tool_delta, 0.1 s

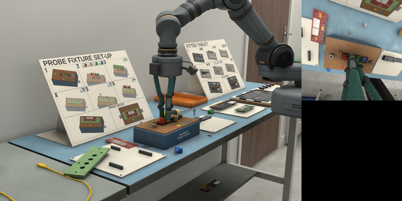R 55 347 1277, 0 100 0, -31 0 95, 12. Base. Camera 429, 0 23 97, 100 -1 0

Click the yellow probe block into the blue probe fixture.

R500500508500500500497 B500500500
